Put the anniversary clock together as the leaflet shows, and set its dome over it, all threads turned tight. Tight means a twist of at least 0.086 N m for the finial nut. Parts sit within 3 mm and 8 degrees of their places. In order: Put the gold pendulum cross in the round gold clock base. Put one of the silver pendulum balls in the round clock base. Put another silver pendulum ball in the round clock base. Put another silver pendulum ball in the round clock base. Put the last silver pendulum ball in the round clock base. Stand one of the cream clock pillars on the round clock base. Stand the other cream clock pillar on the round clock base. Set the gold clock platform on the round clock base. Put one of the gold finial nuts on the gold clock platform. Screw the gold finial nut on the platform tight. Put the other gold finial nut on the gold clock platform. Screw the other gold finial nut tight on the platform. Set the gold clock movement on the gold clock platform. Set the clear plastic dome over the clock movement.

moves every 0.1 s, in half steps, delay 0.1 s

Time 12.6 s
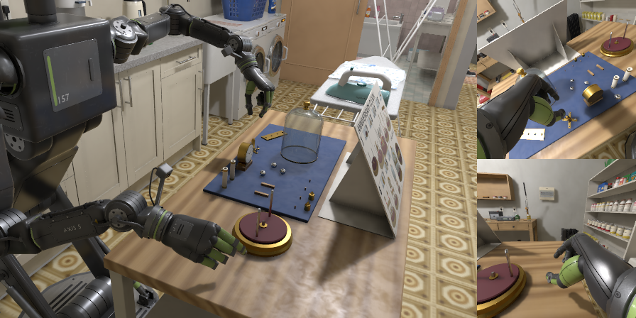C529 R507632398573565523560455434022t515519624i516568626m506544575r490540566l479539559e385639409 L522614536489596475415505553012t515472624i515434625m506457574r490460566l479461560e446559606

Rt500504500i500495500 L503544512502522499500
Rt500504500i500494500 L502546511502520499500
Rt499505500i500494500 L501544509500514500500
Rt499505500i500494500 L501538506500508500500
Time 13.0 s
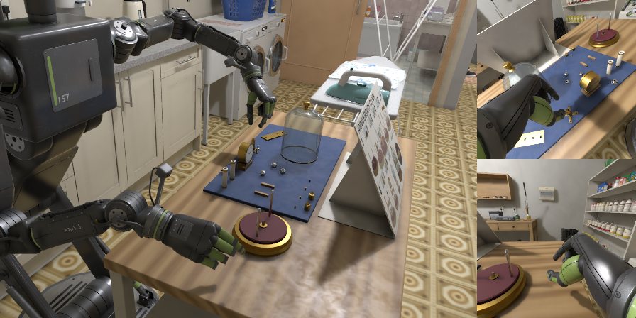C529 R507632398573565523560455434014t516524624i516562626m506544575r490540566l479539559e385639409 L522624539485596477425505566012t515473624i515434625m506457574r490460566l479461560e450562605

Rt499505500 L498528501
Rt500505500i500498500 L498520501
Rt500505500 L497510499
Rt500505500
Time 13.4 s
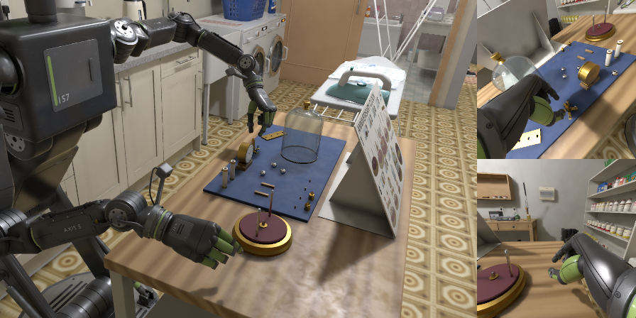C529 R507632398573565523560455434005t515530624i516556626m506544575r490540566l479539559e385639409 L523632540484596477427505569012t515473624i515434625m506457574r490460566l479461560e452564604

Rt500505500
Rt500501500
Rt501504499i501495498m500500499r500500499
Rt500502500i500500499m500500499r500501500
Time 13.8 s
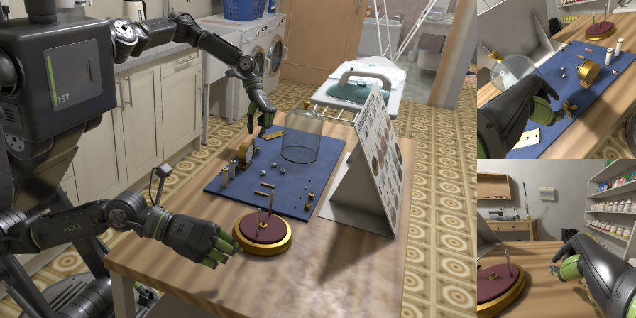C529 R507632398573565523560455434000t515536624i516554625m506544574r490540566l479539559e385639409 L523632540484596477427504568012t515473624i515434625m506457574r490460566l479461560e452564604

R496496498i500501500m500499500
Rm500500501r500500501 L496496498
R496496498
hold
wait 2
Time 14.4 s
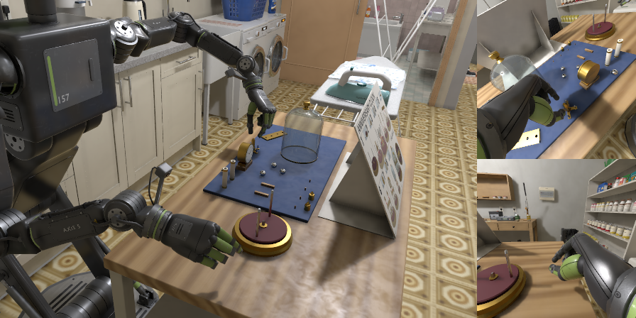C529 R507632398573565523560455434000t515537624i516557626m506544575r490540566l479539559e385639408 L523632540484596477427505568012t515473624i515434625m506457574r490460566l479461560e452564604

L494508490500502500500
L492520482
L494530485501500502500
L497528495
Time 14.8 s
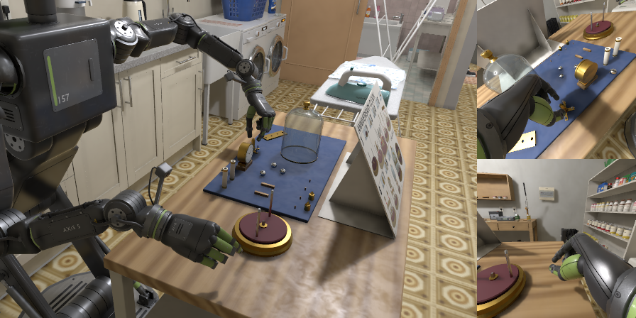C529 R507632398573565523560455434000t515537624i516557626m506544575r490540566l479539559e385639408 L522635538484596477428504569012t515473624i515434625m506457574r490460566l479461560e453565603

L497518499502500499500
hold
hold
hold
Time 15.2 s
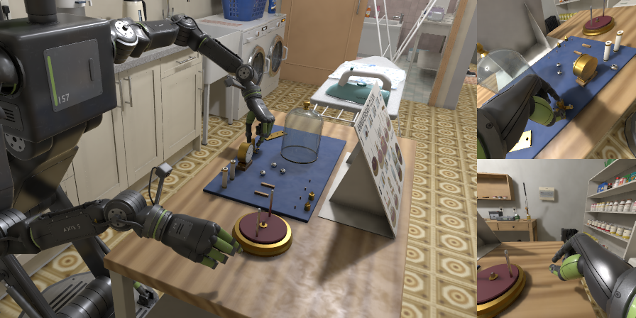C529 R507632398573565523560455434000t515537624i516557626m506544575r490540566l479539559e385639408 L522639537484596478428504569012t515473624i515434625m506457574r490460566l479461560e454566603

Lt500495500i500504500
hold
Li500504500
Lt500496500i501505500
Lt500497500
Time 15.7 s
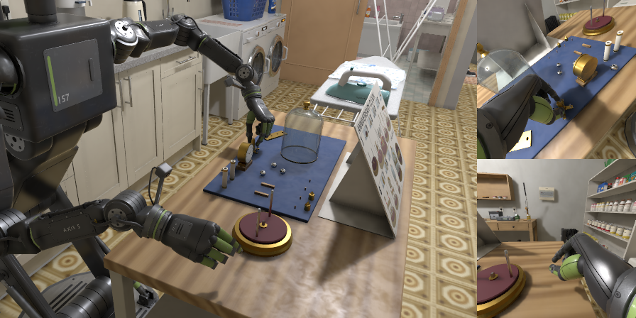C529 R507632398573565523560455434000t515537624i516557626m506544575r490540566l479539559e385639408 L522639537484596478428504569006t515468624i515438625m506457574r490460566l479461560e454566603

Lt500496500i501505500
Lt500496500i500505500
Lt500499500i500501500
Lt501494498i501506498m500500499r500500499l500500499
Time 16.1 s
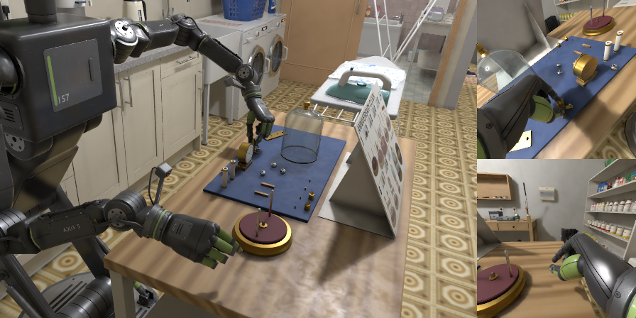C529 R507632398573565523560455434000t515537624i516557626m506544575r490540566l479539559e385639408 L522639538484596478428504569002t515466625i516442626m506457574r490460566l479461560e454566603

Lt501489496i502511496m500500497r500500497l501500497
Lt501486495i502513495
Li502513495m500500497r500500497
Lt501486496i502514495m500500497r500500497l501499497
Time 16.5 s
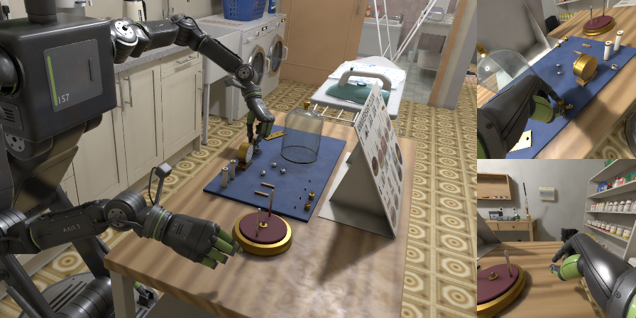C529 R507632398573565523560455434000t515537624i516557626m506544575r490540566l479539559e385639408 L522639538484596478428504569000t515464624i516443625m506457571r490460564l479461557e454566603

Lm500500497
Lm500500497r500500497
L498494497t502486495m500500497r500500497l500500498
L498476497
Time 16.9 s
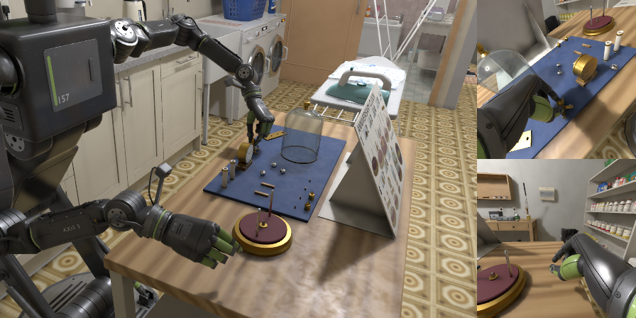C529 R507632398573565523560455434000t515537624i516557626m506544575r490540566l479539559e385639408 L522639537484596478428504569000t515464624i516443625m506456568r491460561l480460555e454566603

L499452494m500500497r500500497l500500498
L499426482
L501412467
L502414445m500499498r499499499l500499499
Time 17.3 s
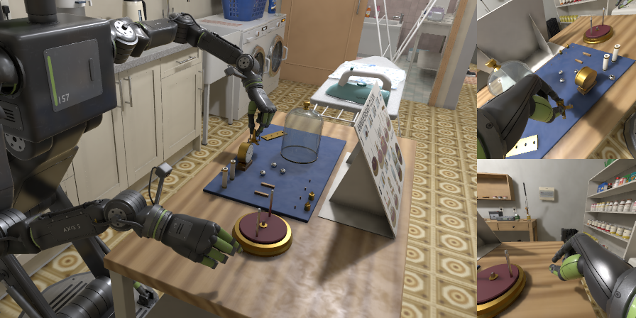C529 R507632398573565523560455434000t515537624i516557626m506544575r490540566l479539559e385639408 L522627535484596478428504569000t515464624i516443626m506456565r491460558l479460552e453564603

L505424425
L505438411
L506452404r500498499l500499499
L504466397
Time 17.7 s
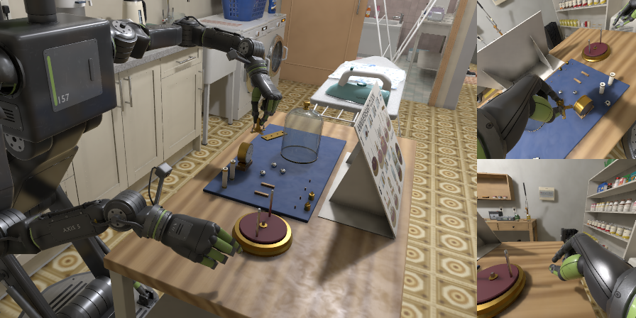C529 R507632398573565522560455434000t515537624i516557626m506544575r490540566l479539559e385639408 L524613518484596478428503569000t515464624i516443626m506455563r490459557l479459552e459567600

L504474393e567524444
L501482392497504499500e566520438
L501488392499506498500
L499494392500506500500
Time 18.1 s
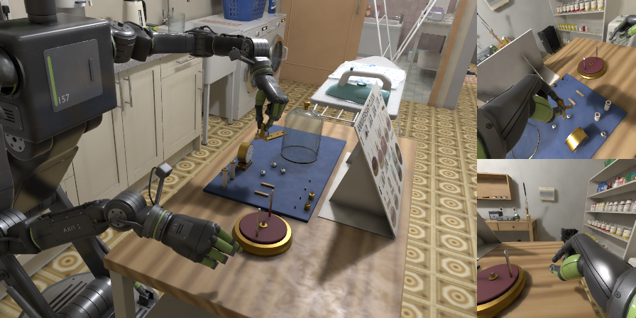C529 R507632398573565522560455434000t515537624i516557626m506544575r490540566l479539559e385639408 L525608495483596478429504571000t515464624i516443626m506455563r490458556l478459551e473573588

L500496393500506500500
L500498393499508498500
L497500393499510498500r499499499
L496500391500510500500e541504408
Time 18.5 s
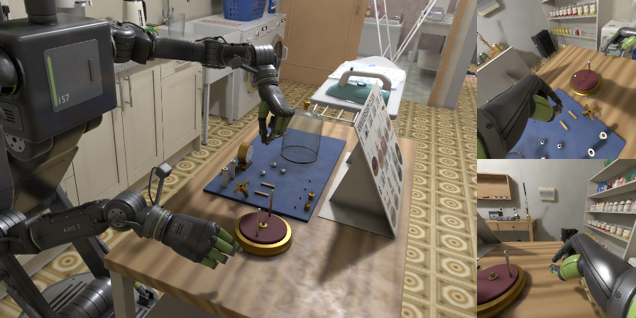C529 R507632398573565522560455434000t515537624i516557626m506544575r490540566l479539559e385639408 L525608472482596479433504574000t516459622i517449624m506455563r490458556l478459551e486578570

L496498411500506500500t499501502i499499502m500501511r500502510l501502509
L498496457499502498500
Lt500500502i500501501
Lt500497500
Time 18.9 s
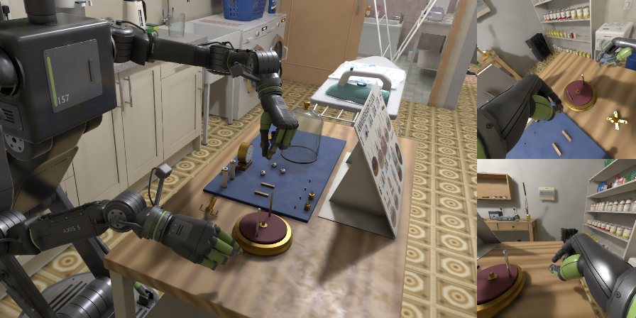C529 R507632398573565523560455434000t515537624i516557626m506544575r490540566l479539559e385639408 L525608457481596480436503577000t515461624i516447626m506457573r490460565l479461559e492578555

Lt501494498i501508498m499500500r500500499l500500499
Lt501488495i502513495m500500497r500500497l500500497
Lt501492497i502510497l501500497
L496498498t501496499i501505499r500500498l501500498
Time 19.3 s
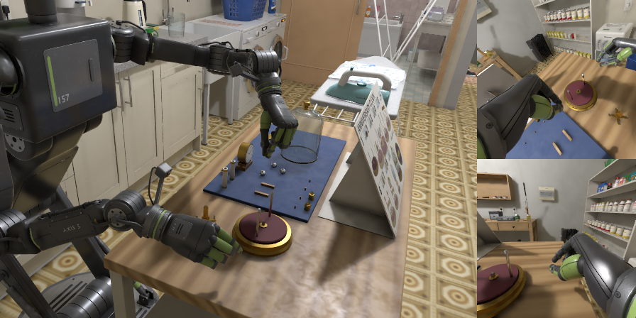C529 R507632398573565523560455434000t515537624i516557626m506544575r490540566l479539559e385639408 L525608457481596480436504577000t515459624i517449625m506456572r490460564l479461558e492578555

L483502494t500500499i500500499l501500500
L465508488500502500500t500507500i499492501m500500502r500500502l500500502
L446518479500506500500t500512500i498482502m500500503
L427524471500512500500t500511500i498483500
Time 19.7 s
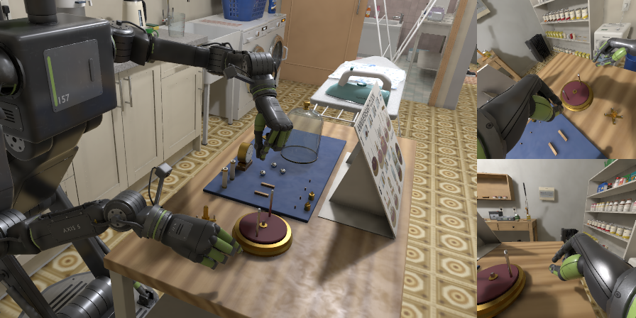C529 R507632398573564523560455434000t515537624i516557626m506544575r490540566l479539559e385639408 L520610455481596480437504578000t515464624i517449626m506457572r490460564l479461558e492579556

L418528467500516500500r500500502l500500501
L417532466500516500500
L419538465500516500500r500500501
L421546468500516500500
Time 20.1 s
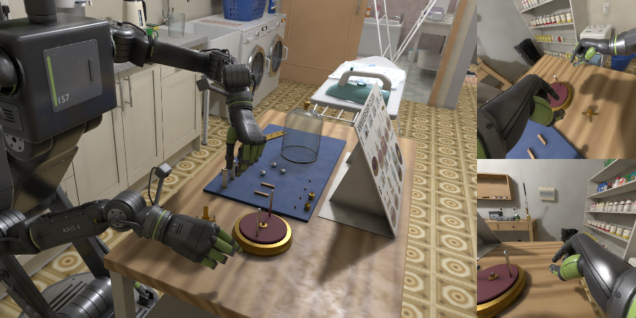C529 R507632398573565523560455434000t515537624i516557626m506544575r490540566l479539559e385639408 L503617448479596482446504584013t515473624i515434625m506456574r490460566l479461559e491583553

L434556474499516498500
L451562480500512500500
L471556490500506500500e493524492
L487542498
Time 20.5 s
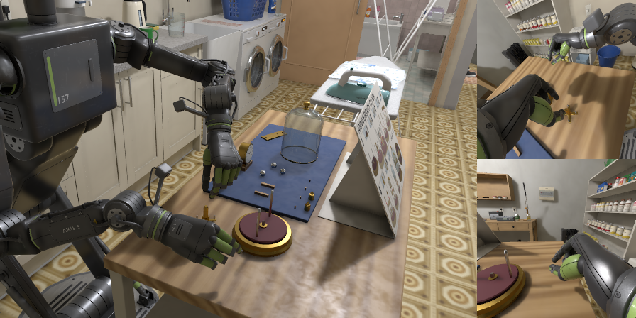C529 R507632398573565523560455434000t515537624i516557626m506544575r490540566l479539559e385639408 L490630443477596484455504589014t515473624i515433625m506456574r490460566l479461559e490590549

L496522500
L497506499
Lt500499500
L500498500
L500500500
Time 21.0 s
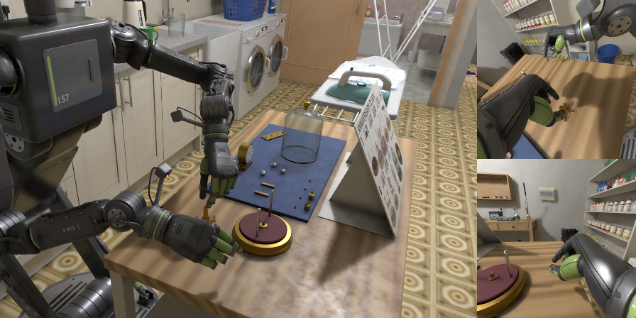C529 R507632398573564523560455434000t515537624i516557626m506544575r490540566l479539559e385639408 L489634443478596484455504589014t515473624i515433625m506456574r490460566l479461559e489593549

L501512502
L501524502
L500530500498502501500
L498530501
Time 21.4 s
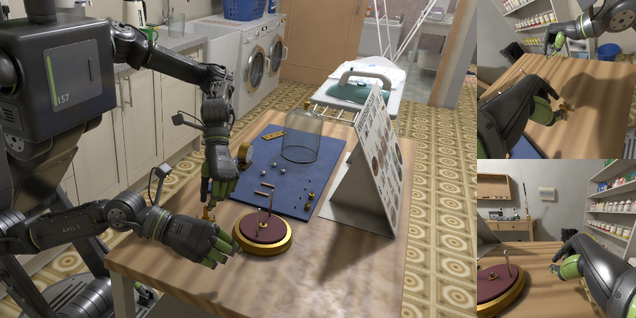C529 R507632398573564523560455434000t515537624i516557626m506544575r490540566l479539559e385639408 L490637443478596484455504589013t515473624i515433625m506456574r490460566l479461559e489594549

L498520501
hold
hold
hold
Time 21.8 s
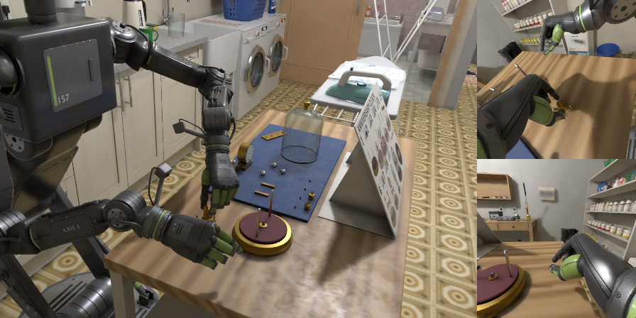C529 R507632398573564523560455434000t515537624i516557626m506544575r490540566l479539559e385639408 L490641443477596484456505590013t515473624i515433625m506456574r490460566l479461559e488596549

hold
hold
L499500503
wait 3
L496498500t500495500i500504500
hold
L496498500
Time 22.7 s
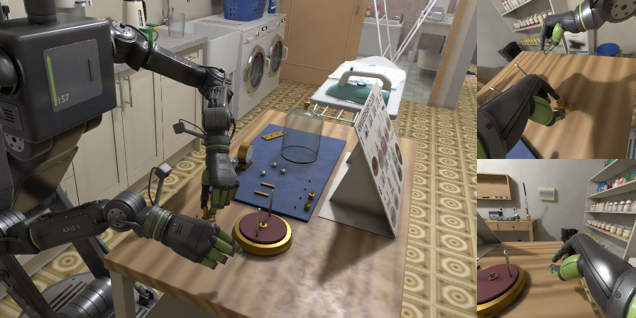C529 R507632398573564523560455434000t515537624i516557626m506544575r490540566l479539559e385639408 L490642443477596484456505590012t515472624i515434625m506456574r490460566l479461559e488596549

Lt500496500i500504500
Lt500496500i500504500
Li500504500
Lt500496500i500504500
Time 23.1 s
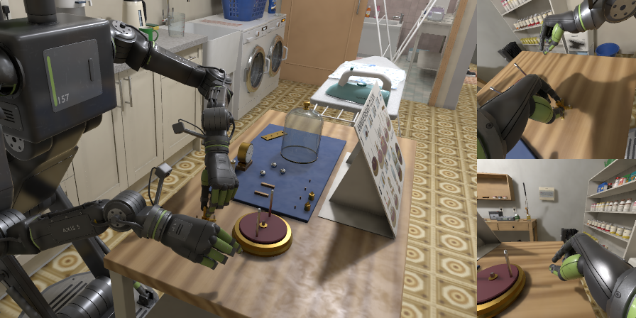C529 R507632398573564523560455434000t515537624i516557626m506544575r490540566l479539559e385639408 L489642443477596484456505590004t515466624i515439625m506456574r490460566l479461559e488596549

Lt500500501i501505500
Lt501497499i501504499
Lt501491497i501508497m500500498r500500498l500500498
Lt502485494i502512495m500500497r500500497
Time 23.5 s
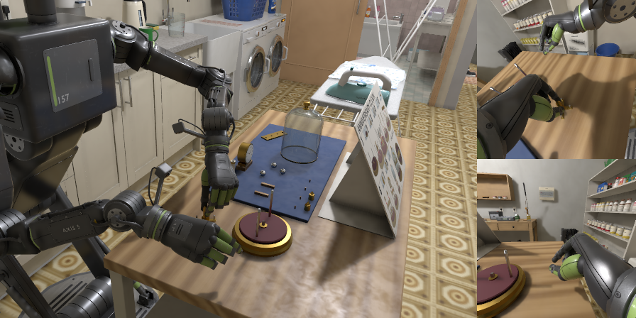C529 R507632398573564523560455434000t515537624i516557626m506544575r490540566l479539559e385639408 L489642443477596484456505590001t515465625i516442626m506456574r490460566l479461559e488596549

Li502512495l501500497
L498494501t501485495i502514495m500500497r500500497
L502476499499498498500m500500497r500500497l501499498
L511454496499496498500m500500497l500500498
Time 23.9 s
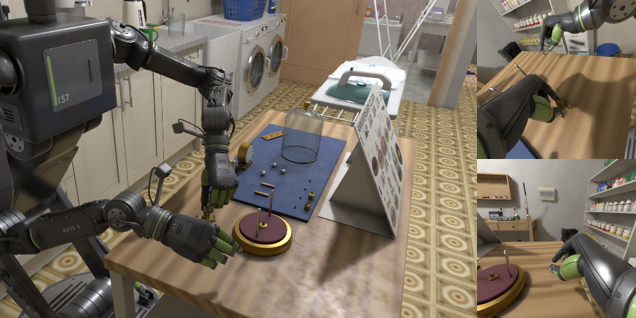C529 R507632398573564523560455434000t515537624i516557626m506544575r490540566l479539559e385639408 L489641443477596484456505590000t515463624i516442625m506456571r490460563l479461556e488596549

L533438490500494500500m500500497r500500497l500500498
L559428481500492500500
L576432476500488500500t502486495m500500497r500500497l500499498
L585440471500486500500
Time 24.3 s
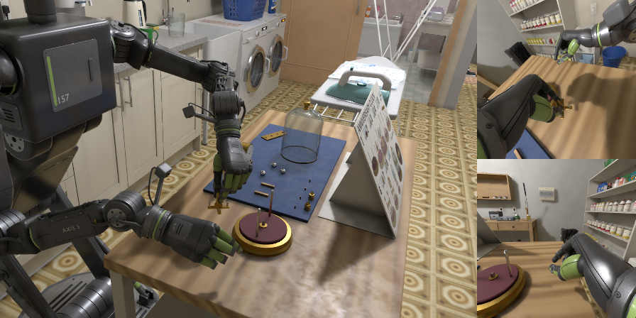C529 R507632398573564523560455434000t515537624i516557626m506544575r490540566l479539559e385639408 L499628440478596482451505587000t515463624i516442625m507456567r490460560l479460554e490591546

L590452468502488499500e517464450
L589464466500488500500m500500497r500499498l500499498
L575492470500490500500
L553522476499492498500
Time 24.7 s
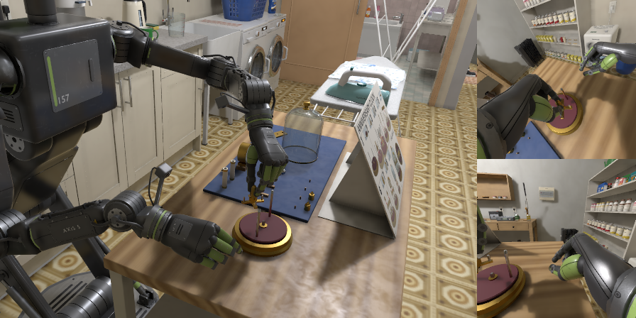C529 R507632398573564523560455434000t515537624i516557626m506544575r490540566l479539559e385639408 L519619432479596481443504582000t515463624i516442625m507456564r491459557l478459552e494584536

L527540486m500499499r499498499
L510544497
L499526503
hold
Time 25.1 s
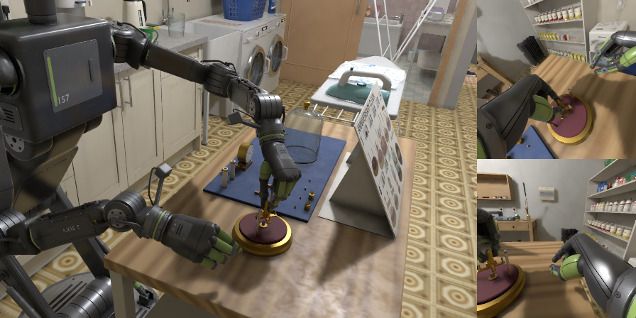C529 R507632398573564523560455434000t515537624i516557626m506544575r490540566l479539559e385639408 L525628430480596480441505581000t515463624i516442625m507455563r490458556l478459551e493587530

hold
L497498499
L497498499500498500500
hold
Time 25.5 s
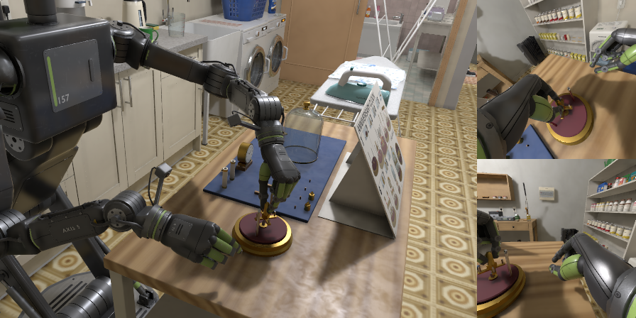C529 R507632398573564523560455434000t515537624i516557626m506544575r490540566l479539559e385639408 L525628430481596480441505581000t515463624i516442625m507455563r490458556l478459551e493587530

L497498502500498500500
L498498504500496500500
L498498504500496500500
L497498502499496498500
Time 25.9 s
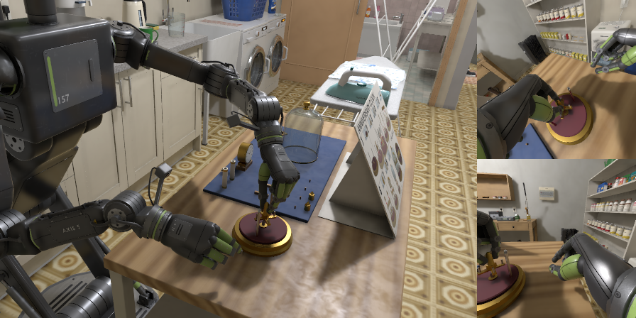C529 R507632398573564523560455434000t515537624i516557626m506544575r490540566l479539559e385639408 L524628430481596480439505579000t515463624i516442625m507455563r490458556l478459551e493587531

L497500502499496498500
L497498502498496501500
L498498504498496501500
L498498504500496500500
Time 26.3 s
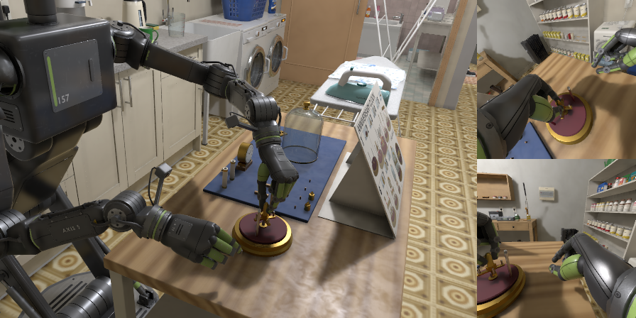C529 R507632398573564523560455434000t515537624i516557626m506544575r490540566l479539559e385639408 L524629430481596478437505577000t515463624i516442625m507455563r490458556l478459551e493588532

L498498504500496500500
L497498502500496500500
L497500502499496498500
L497504502
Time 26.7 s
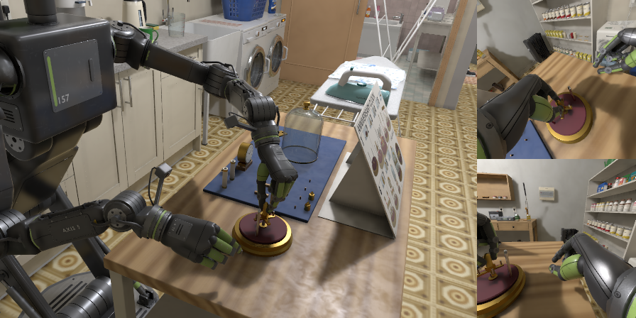C529 R507632398573564523560455434000t515537624i516557626m506544575r490540566l479539559e385639408 L524629431482596478434505575000t515463624i516442625m507455563r490458556l478459551e493588532

L497506502
L498508501
L498510501
L498510501
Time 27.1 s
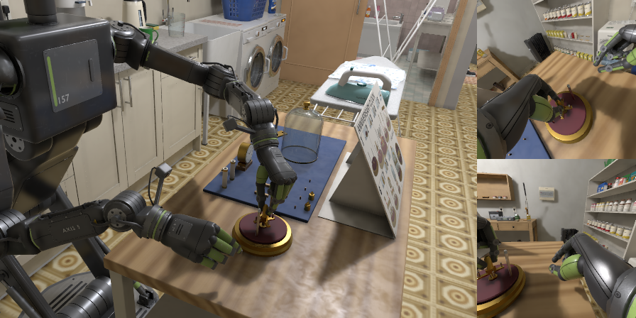C529 R507632398573564523560455434000t515537624i516557626m506544575r490540566l479539559e385639408 L524631431483596477434506575000t515463624i516442625m507455563r490458556l478459551e492589533

L498508501
L497508499
L498510501
L498496501
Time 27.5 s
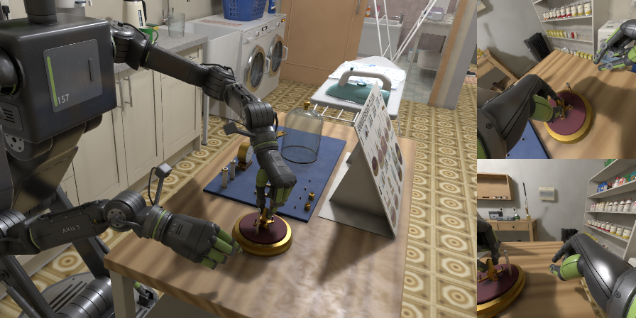C529 R507632398573564523560455434000t515537624i516557626m506544575r490540566l479539559e385639408 L524633431483596477434506575000t515463624i516442625m507455563r490457555l478459551e492590532

L497494502
hold
hold
hold
